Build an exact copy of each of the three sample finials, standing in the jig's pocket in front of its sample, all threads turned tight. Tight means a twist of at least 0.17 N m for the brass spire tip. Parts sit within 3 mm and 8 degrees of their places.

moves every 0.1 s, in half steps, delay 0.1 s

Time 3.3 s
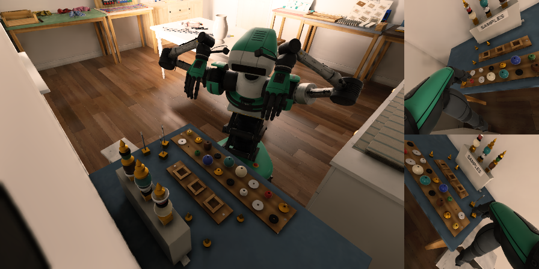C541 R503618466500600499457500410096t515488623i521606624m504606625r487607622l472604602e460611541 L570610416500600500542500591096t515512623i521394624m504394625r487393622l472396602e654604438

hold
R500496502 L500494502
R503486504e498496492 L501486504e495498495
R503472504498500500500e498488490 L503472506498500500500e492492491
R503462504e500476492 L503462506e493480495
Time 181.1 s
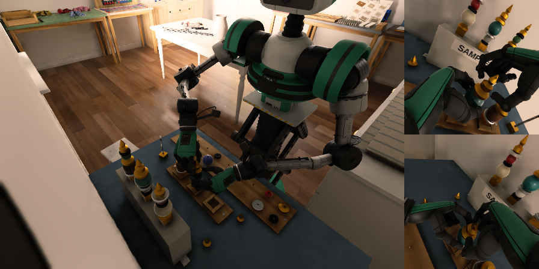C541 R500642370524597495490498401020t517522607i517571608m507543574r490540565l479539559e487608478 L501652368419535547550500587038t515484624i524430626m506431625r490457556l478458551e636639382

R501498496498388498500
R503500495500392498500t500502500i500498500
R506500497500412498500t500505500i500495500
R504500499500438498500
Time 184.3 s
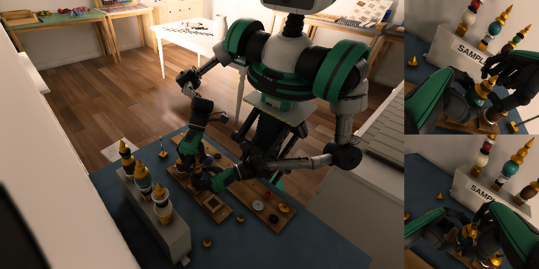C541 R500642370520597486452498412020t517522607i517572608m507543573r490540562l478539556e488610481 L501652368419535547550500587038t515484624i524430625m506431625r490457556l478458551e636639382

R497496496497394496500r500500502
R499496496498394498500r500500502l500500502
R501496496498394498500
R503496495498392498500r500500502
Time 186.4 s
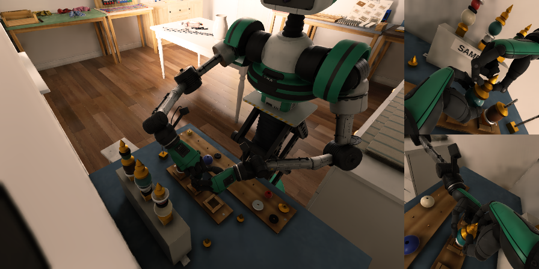C541 R500642369522596515565497424011t517528606i518564608m507543574r490540566l479539559e490603462 L501652368419534547550500587038t515484624i524430626m506431625r490457556l478458551e636639382

R499498506498604500500m500500497r500500497e474522607
R501498506498606498500t501512495i502487494m500500497r500500497l501501497
R503500504500606498500m500500497e502530565
R505500503500608500500m500500497r500500497
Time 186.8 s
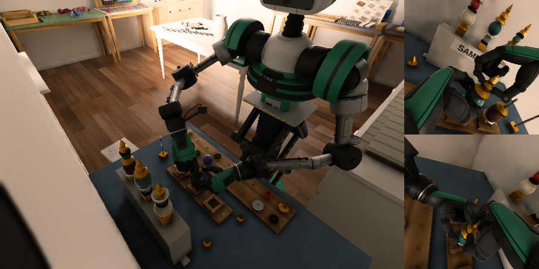C541 R500642370525597497499497400010t517529606i518564608m507543570r491540562l479539555e487608480 L501652368419535547550500587038t515484624i524430625m506431625r490457556l478458551e636639382

R504500501500610500500m500500497r499500497l500500498
R502500502500612502500
R502500502500612502500t503511495m500500497r500501497l500500498
R502500502500608502500t503509496i502489495r500501499
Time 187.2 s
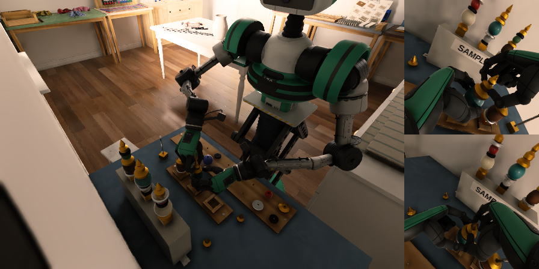C541 R500642369517597480431497428010t516529606i518564608m507543567r490540559l479540553e492616478 L502652368419535547550500587038t515484624i524430626m506431625r490457556l478458551e636639382

R502500500500586502500t501503498i501496498m500500499l500501500
R502498500502560502500t500499500i500501500m500500502r500499501l500500501
R500498500502532502500t500498500
R500496500t500497501i499502500
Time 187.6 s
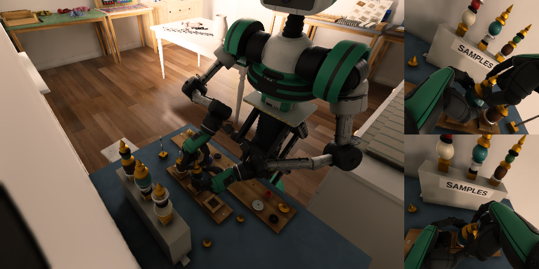C541 R500642369504596474404497473010t516529606i518565608m507543566r490540558l479540553e499620468 L501652368419535547550500587038t515484624i524430626m506431625r490457556l478458551e636639382

R500498502502488500500t500497500i499502499
R500498502502468500500t500495500i499506500m500500501r500500501l500500501
R498500502500438500500i499505500m500500504r500500503l500499503
R498500500500410500500t501497500m500500505l500499504e458472567
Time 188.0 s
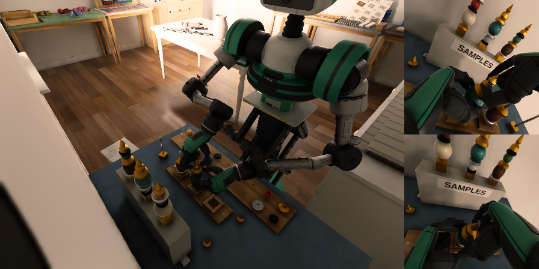C541 R500641369507597475408497462017t516524607i517569608m507543567r490539559l479540553e496619472 L502652368419535547550500587038t515484624i524430626m506431625r490457556l478458551e636639382

R498500500500394500500m500500505
R498496498498390498500t501500500r500500502l500501503
R498496498498392498500m499500502r500500502l501500502
R497496496498394498500r500500502
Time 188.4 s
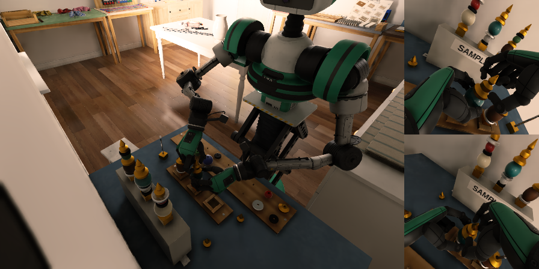C541 R500642369521597487456497410020t517522607i517571608m507543573r490539562l478539558e489611481 L501652368419535547550500587038t515484624i524430625m506431625r490457556l478458551e636639382

R497496496498394498500r500500502l500500501
R499496494497390496500l500500501
R501496496498388498500r500500502
R503496495498390498500r500501501 Lm500514495
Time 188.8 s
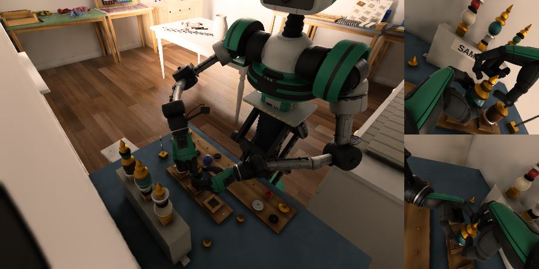C541 R500642369525597505529497404020t517522607i517571608m506543574r490539565l479539559e488606469 L501652368419535547550500587038t515484624i524430626m506431625r490457556l478458551e636639382

R504496497498412498500
R504496499500440498500
R502498502500468500500
hold
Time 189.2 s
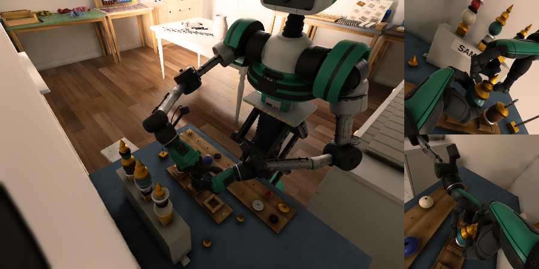C541 R500641369520596517574496433020t517522607i517571608m506543574r491540565l479539559e492601454 L501652368419535547550500587038t515484624i524430625m506431625r490457556l478458551e636639382

R500500500
R500500500500500502500
hold
Rt501505500i501495500
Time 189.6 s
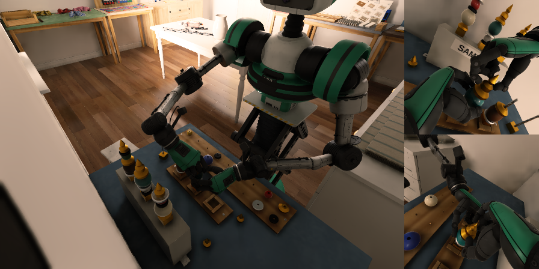C541 R500641369519597517576496435020t517522607i517571608m506543574r491540565l479539559e492600454 L501652368419535547550500587038t515484624i524430625m506431625r490457556l478458551e636639382

R500502502
R500504502i501494500
Rt500502500i500494500
R500500500i500494500
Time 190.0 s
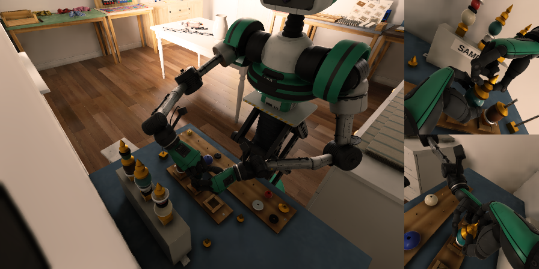C541 R500642369519597517576497435013t518527607i518566608m506543574r491540565l479539559e493601454 L501652368419535547550500587038t515484624i524430625m506431625r490457556l478458551e636639382

R500498500500502500500t500502500i500499500
Rt500503498i501495497l500500499
Rt501511495i503488493m501500497r499500497l500500498
R500500500500504500500t502516492i504482489l501500497
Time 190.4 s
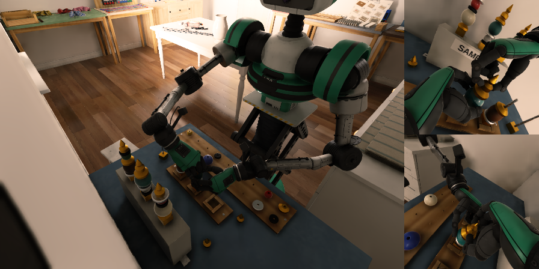C541 R500642369519597517575497434010t517528606i518564608m506543574r491540565l479539559e492601454 L501652368419535547550500587038t515484624i524430626m506431625r490457556l478458551e636639382

R500498500500516500500m500500497r500500497
R500498502500538500500t502518491i504481489m500500497r500500497l501501497
R499500504500566500500m500500497
R499500504500586500500t503518492m500500497r500500497l500500498e474528597
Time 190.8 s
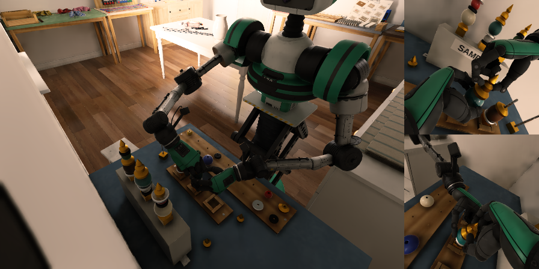C541 R500642369522597514563497422010t516529606i518564608m506543569r490540561l479540556e490604463 L501652368419535547550500587038t515484624i524430626m506431625r490457556l478458551e636639382

R499500504500594500500i504480489m500500497r500501497l500500498
R501500504500588498500t502511495i503487494m500500499r500500499l500500499
R500500502498566498500t500502499i500498499m500500501r500500501l500500501
R502500502498540498500t501499500i499501500m500500502
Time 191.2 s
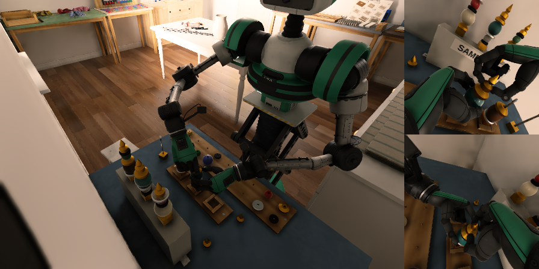C541 R500642369526597499507497400009t515529607i519563609m506543567r490540559l479540554e487607478 L501652368419535547550500587038t515484624i524430625m506431625r490457556l478458551e636639382

R502500500500518500500t501498500i499502499
Rt501497500i499502499
Rt500497500i499502500
R500498500500500500500t500493500i499507500m500500502r500500502l501500501
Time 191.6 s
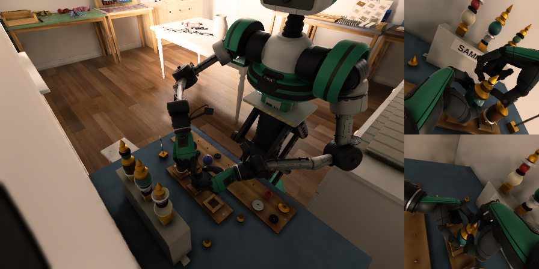C541 R500642369525597495495496400013t516527607i517566608m506543568r490540560l478540555e487608479 L501652368419535547550500587038t515484624i524430625m506431625r490457556l478458551e636639382

R500498502t500495500i499506500m500500504l500500502
Rt501498500m500500504l501499502
Rm500500504r500500502l500499502
Rr500500502l500500502
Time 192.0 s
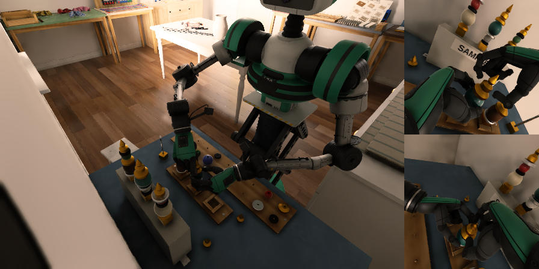C541 R500642369525597495495496400021t516522607i517572608m506543572r490540562l479539557e487608479 L501652368419535547550500587038t515484624i524430625m506431625r490457556l478458551e636639382

Rt500502500i500498500r500500503l500500502
R502500500t501505500i501494500l500500502
hold
Ri501494500
Ri501494500
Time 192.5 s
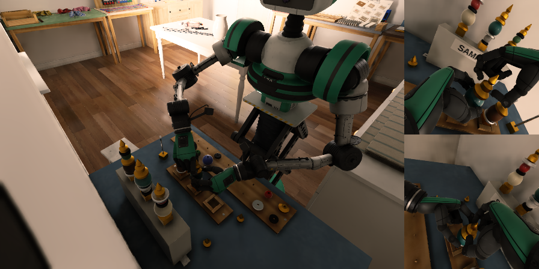C541 R500642369525597495495496400013t517526607i517567608m506543574r490540566l478539560e487608479 L501652368419535547550500587038t515484624i524430625m506431625r490457556l478458551e636639382

Rt500501500i501494500
Rt499499499i500498498
Rt500507497i501492495m500500498r500500498l501501498
Rt501514494i502487492m500500497r500500497
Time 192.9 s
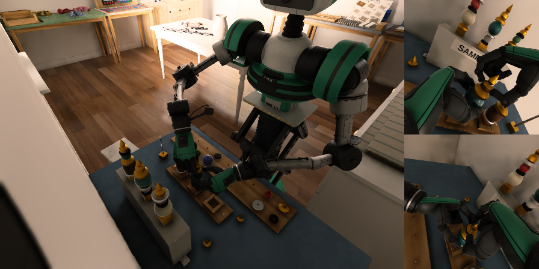C541 R500642369525597495495496400012t517526606i518563608m506543574r490540566l478539560e487608479 L501652368419535547550500587038t515484624i524430625m506431625r490457556l478458551e636639382

Rt502517493i503484491m500500497l501500497
Rm500500497r500500497l501500497
Rt502518492i504481490m500500497r500500497
R500500502500502500500t502518491m500500497l500500498
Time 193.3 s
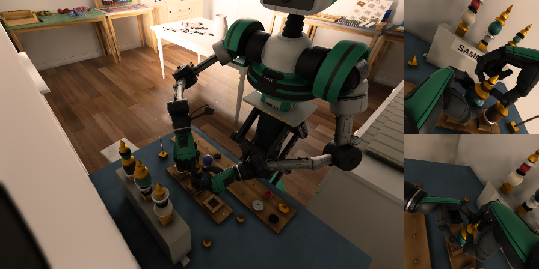C541 R500642369525597495495497400010t517528607i518563608m506543570r490540562l479539556e487608479 L501652368419535547550500587038t515484624i524430625m506431625r490457556l478458551e636639382

Rm500500497r500500497l500500498
hold
Ri504481489m500500497r500501497l500501498
hold
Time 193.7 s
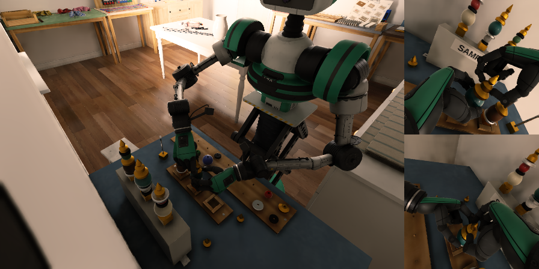C541 R500642369525597495495496400010t517528607i518563608m506543566r491540558l479540553e487608479 L501652368419535547550500587038t515484624i524430625m506431625r490457556l478458551e636639382

hold
Rm500501498r499501499l500501498
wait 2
R500500500500512500500m500501499r500501499 Lt506469492i497519493m500514494
R502500500500524500500
R502500500500530500500
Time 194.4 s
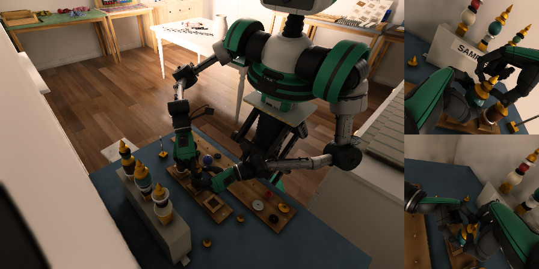C541 R500642369525597494490497401010t517529607i518563609m506545563r490542556l478541551e487608480 L501652368419535547550500587038t515484624i523430625m507431625r490457556l478458551e636639382

R500500502500530500500
R500500502500530500500
R500500500500532500500
R500500500500532500500
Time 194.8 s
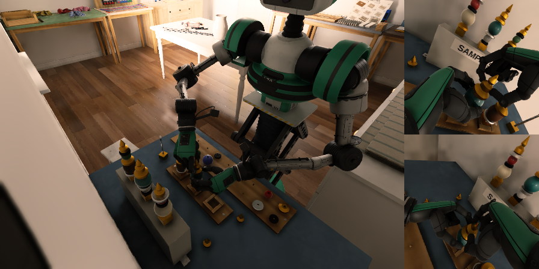C541 R500642369524597489470497405010t515529606i518564609m506545563r490542556l478541551e488610482 L501652368419535547550500587038t515484624i523430625m507431625r490457556l478458551e636639381

R502500500500530500500
hold
R502500500500508500500
Rt506517491r500501500l500501500
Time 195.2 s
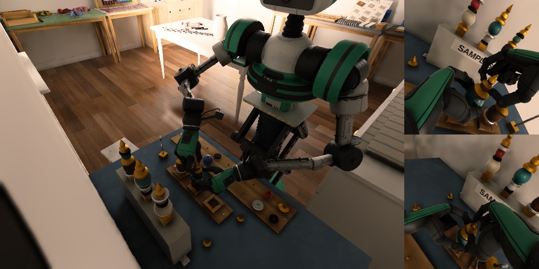C541 R500642369522597486455497411010t514529606i518564609m506545563r490542556l478541551e488611482 L502652368419535547550500587038t515484624i523430625m507431625r490457556l478458551e636639381

hold
hold
R502500500500512500500
R500500502500524500500
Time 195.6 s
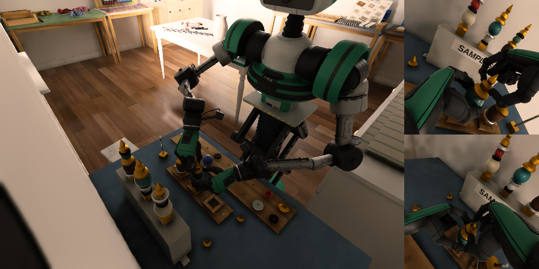C541 R500642369521597485452497412010t515529606i518563609m506545563r490543556l478542551e489611481 L502652368419535547550500587038t515484624i523430625m507431625r490457556l478458551e636639381

R502500502500530500500e505506495
R502500502500532500500
R502500500500532500500
R502500500500532500500
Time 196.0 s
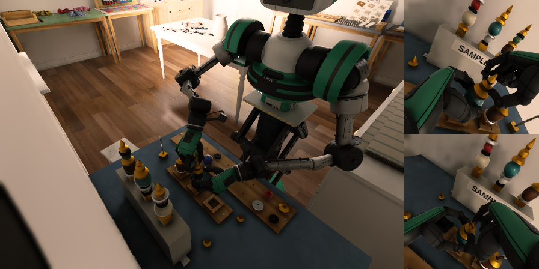C541 R499642369518597481435497424009t515529606i518563609m506545563r490543556l478542551e490613480 L502652367419535547550500587038t515484624i523430625m507431625r490457556l478458551e636639381

R504500499500530502500
R504500499500528502500t506517492
R502500500500520500500
hold
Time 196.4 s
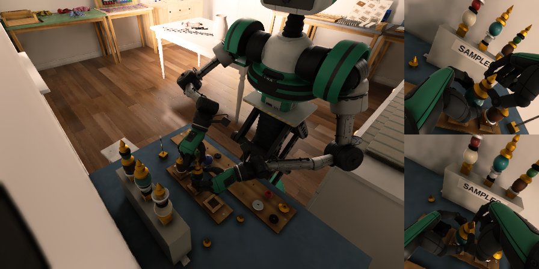C541 R499642369514597478423497437009t516530606i518563609m506545563r490543556l478542551e492615478 L502651367419535547550500587038t516484624i523430625m507431625r490457556l478458551e636639381

hold
Lt504469493i498518495
R500500500
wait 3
Rt505515494i503484491
Rt502506498i501493497
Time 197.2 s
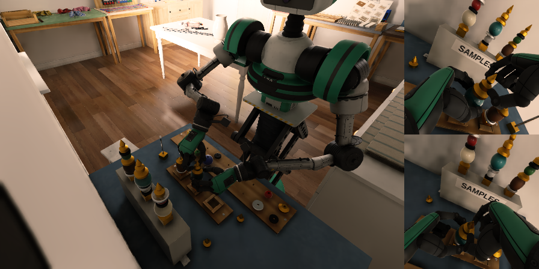C541 R499642370514597478422497437009t516529607i518562609m506545563r490543556l478542551e492615478 L502651367419535547550500587038t515483625i523430625m507431625r490457556l478458551e636639381

R504500497t500499500i500501500
hold
Rt500498500i500502500
Rt500497500i500502500
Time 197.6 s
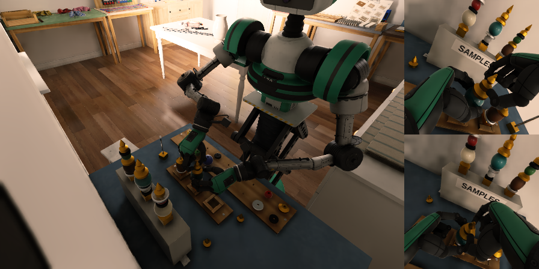C541 R499642369514597478422497437011t516528607i517564609m506545563r490543556l478542551e492615477 L502652367419534547550500587038t515484625i523430625m507431625r490457556l478458551e636639382

Rt500495500i499505499m500500501
Rt500492500i499509499m500499505r500498504l500500503
Rt500494500i499507499m500498507r500499504l501498505 Lt504468492
Rt501499499i500503499m500498508r500498507l501497506
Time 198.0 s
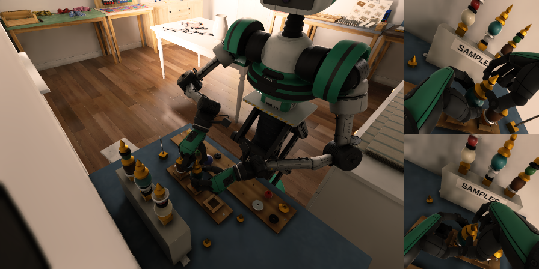C541 R499642369514597478422497437022t516520607i517572608m506544567r490541559l478542553e492615477 L501652368419535547550500587038t515484625i523431625m507431625r490457556l478458551e636639382

Rm500500506l500499503
Ri500499500m500501504r500499505l500500502
R502496500r500500502l500499502
Rr500500502l501499503
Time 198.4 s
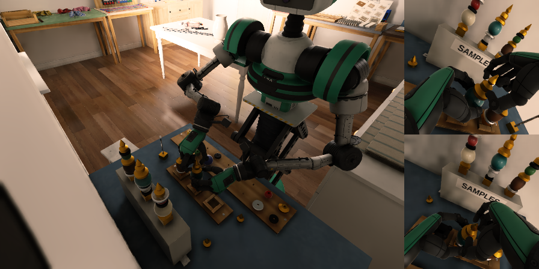C541 R500642369514597478422497437021t517522606i517572608m506544573r490540565l478540557e492615477 L501652368419535547550500587038t515484625i523431625m507431625r490457556l478458551e636639382

R500496500m500500501
hold
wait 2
R500498502500488500500
R500498502500474500500
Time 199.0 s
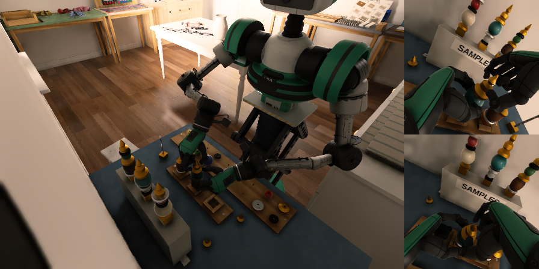C541 R500641369514597478422497437020t517522606i517572608m506544574r490540566l479539560e492615477 L501652368419535547550500587038t515484625i523431625m507431625r490457556l478458551e636639382

R500500500500450500500
R500500500500430500500
R498498500498418500500
R500498500498418498500
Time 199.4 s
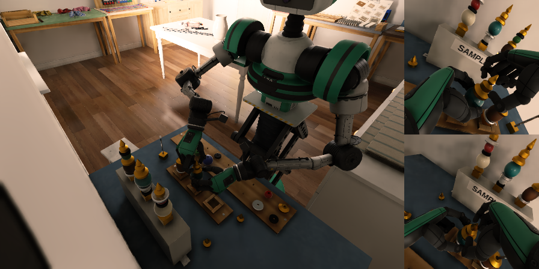C541 R500642369520597486451497413020t517522606i517572608m506544574r490540566l479539560e488611481 L501652368419535547550500587038t515484625i523431625m507431625r490457556l478458551e636639382

R500498498498436498500
R500498498498458498500
R502498500498478500500
hold
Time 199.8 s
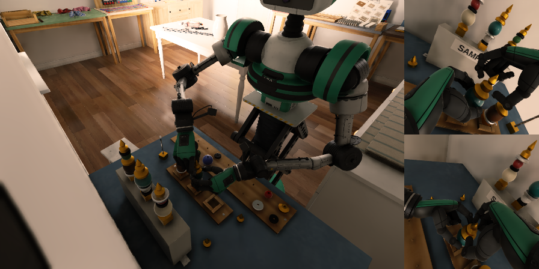C541 R500641369525597494489497401020t517522606i517572608m506544574r490540566l479539560e487608480 L501652368419535547550500587038t515484625i523431625m507431625r490457556l478458551e636639382

hold
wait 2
R500502500t500502500i500497500
R500504502t501505500i501495500
hold
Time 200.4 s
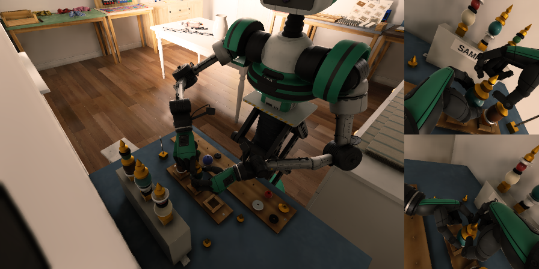C541 R500642369525597494490496401019t517523606i517570608m506544574r490540566l479539560e487608480 L501652368419535547550500587038t515484625i523431625m507431625r490457556l478458551e636639382

Ri500495500
Ri500495500
R500498500502502500500t500501500i501495500 Lt503468492i499517495m499513496
Rt500502500i500501500
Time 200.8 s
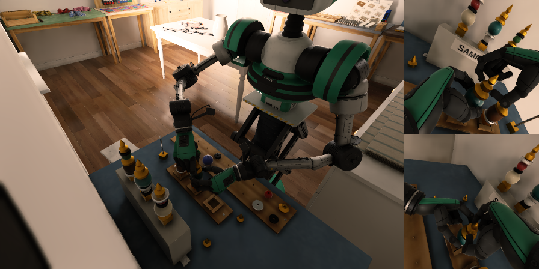C541 R500642369525597494490496401012t518527606i517565608m506544574r490540566l479539560e487608480 L501652368419535547550500587038t515484625i523431625m507431625r490457556l478458551e636639382

Ri501497498
Rt500509496i501490495m500500497r500500498l500500498
Rt501515493i503483491r500500497
Rt501517492i503483491m500500497l501500497
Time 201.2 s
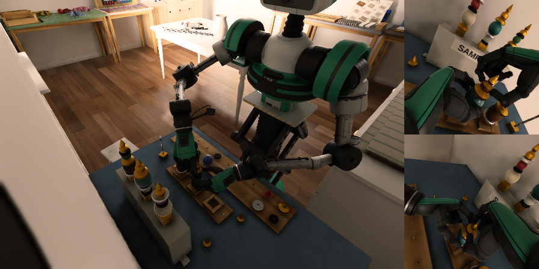C541 R500642369525597495490497401010t518528606i518564607m506544573r490540565l479539559e487608480 L501652368419535547550500587038t515484625i524431625m506431625r490457556l478458551e636639382

Rt502518492i504482491m500500497r500500497
Rm500500497r500500497l501501497
Rt502518491m500500497
Ri504482490m500500497r500500497l500500498
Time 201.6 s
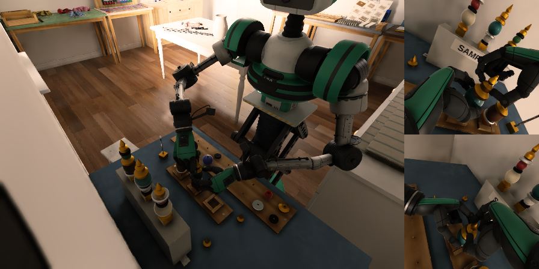C541 R500642369525597495490497401010t518529607i517564608m507544569r490540561l479540555e487608480 L501652368419535547550500587038t514484625i524431625m506431625r490457556l478458551e636639382

R502500500498506500500m500500497r500500497l500500498
R502500500498518500500
R502500502500526500500m500500497r499501498l500501498
R500500502500530500500
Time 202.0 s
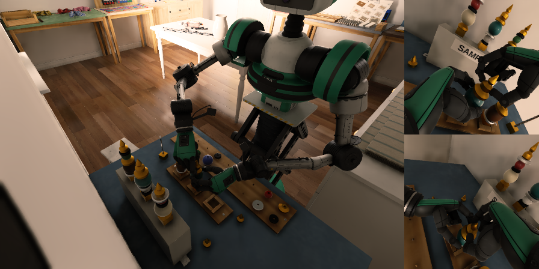C541 R500642369524597492482496402010t517529607i517564608m507544566r491540558l479540553e487609481 L501652368419535547550500587038t514484625i524431625m506431625r490457556l478458551e636639382

R500500500500530500500e501502506
R500500500500530500500i504481489m500501498r500501499l500501499
R500500500500530500500
R500500502500532500500
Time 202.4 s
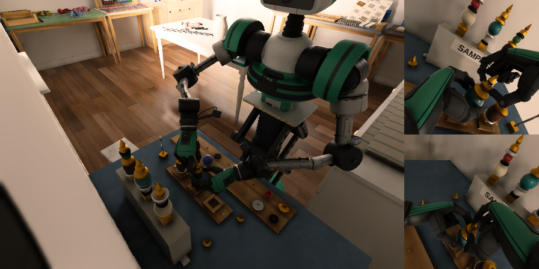C541 R500642369522597487463496407010t515529606i518564608m507545563r490541557l478541552e488610482 L502652368419535547550500587038t514484625i524431625m506431625r490457556l478458551e636639382

R502500500500526500500r500501499 Lt505468492
hold
hold
hold
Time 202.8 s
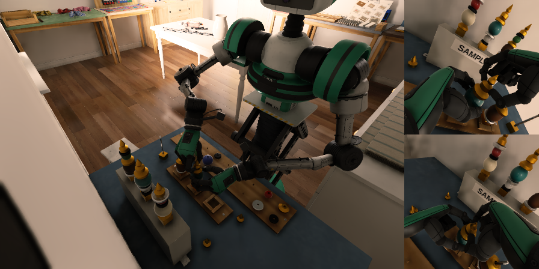C541 R500642369520597484450496413010t515529606i518564609m507545562r490542556l478542551e488611482 L502651368419535547550500587038t515484625i524431625m506431625r490457556l478458551e636639381

R500502502500512500500
R500502502500524500500
R502502502500530500500
R502500500500530500500t506517491r500501499
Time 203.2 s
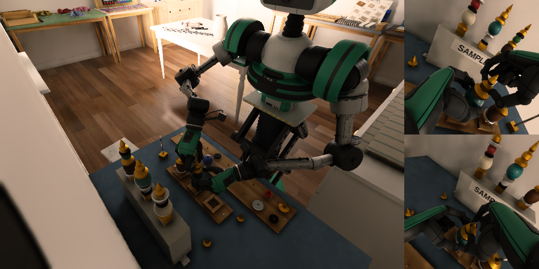C541 R500642370518597482440496420010t515529606i518563608m507545562r490542556l478542551e489612481 L502651368419535547550500587038t515484625i524431625m506431625r490457556l478458551e636639381

R502500500500532500500
R502500500500532500500
R504500499500530500500
R504500499500528500500e508506480
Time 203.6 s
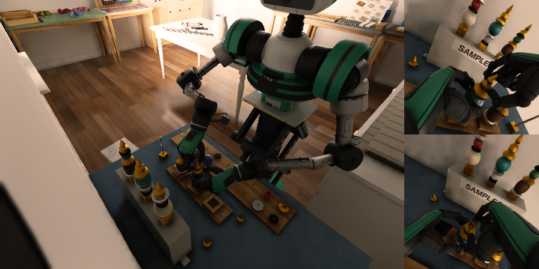C541 R499642370515596478425496434009t515530606i518563608m507545562r490543556l478542551e492615478 L502651367419535547550500587038t515484625i524430625m506431625r490457556l478458551e636639381

R504500499500520500500
hold
hold
R500500500
